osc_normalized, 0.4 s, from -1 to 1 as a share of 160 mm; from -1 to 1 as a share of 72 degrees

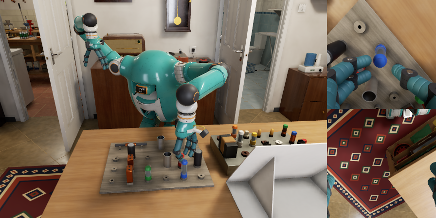R 301 -219 314, 0 0 -100, 0 100 0, 126, tips 0 -75 146, 12 74 147, -12 74 147. L 595 444 121, 0 0 -100, 98 -22 0, 27, tips 0 23 145, 12 -22 147, -12 -22 146. Base. Camera 1225 681 610, -81 -41 -41, -46 89 0

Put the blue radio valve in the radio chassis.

[0.000, 0.000, 0.000, 0.000, 0.000, 0.000, -1.00, 0.000, 0.000, 0.000, 0.000, 0.000, 0.000, 0.000, 0.000, 0.000, 0.002, 0.004, -0.128, 0.000, 0.000, 0.000, 0.57, 0.000, 0.000, 0.000, 0.000, 0.000, 0.000, 0.000, 0.000, 0.000, 0.000, 0.000, 0.000]
